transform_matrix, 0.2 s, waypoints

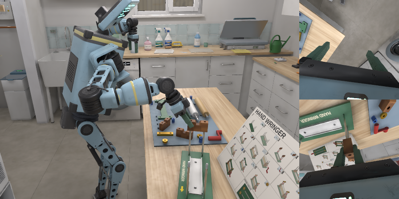R 240 -684 186, 45 -34 -83, 60 80 0, 23. L 388 304 335, 0 1 -100, 0 100 1, 110. Base. Camera -334 -1443 689, 41 83 -38, 89 -45 -1
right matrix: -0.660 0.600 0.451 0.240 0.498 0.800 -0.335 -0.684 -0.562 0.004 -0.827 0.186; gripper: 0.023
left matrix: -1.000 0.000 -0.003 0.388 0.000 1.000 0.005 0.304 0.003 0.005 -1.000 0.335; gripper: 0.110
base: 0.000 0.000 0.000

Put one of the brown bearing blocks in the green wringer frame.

right matrix: -0.660 0.601 0.452 0.240 0.498 0.800 -0.336 -0.684 -0.563 0.004 -0.826 0.169; gripper: 0.000
